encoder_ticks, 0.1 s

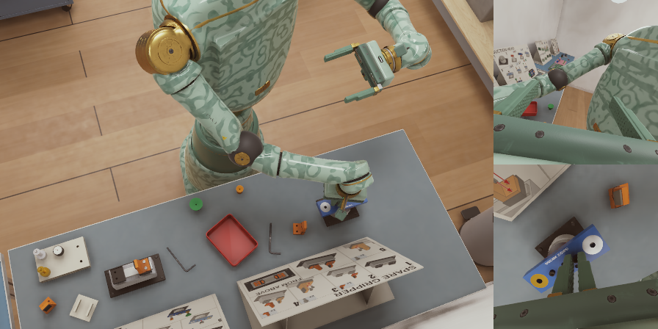R joints 50 -4 -44 53 67 -114 -57, 515 -38 966, -1 0 -100, -75 -67 0, 8. L joints 39 40 -32 114 -71 84 -77, 326 65 1300, -37 -93 -7, -93 36 9, 110. Torso joints 495. Base. Camera 615 -595 2288, -25 31 -92, 69 73 5
2615,2003,1546,2653,2811,748,1396,8,2494,2499,1680,3345,1237,3001,1167,110,495,0,0,2048

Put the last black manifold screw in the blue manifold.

2614,2003,1544,2646,2805,760,1388,0,2495,2498,1680,3344,1237,3002,1166,110,495,0,0,2048
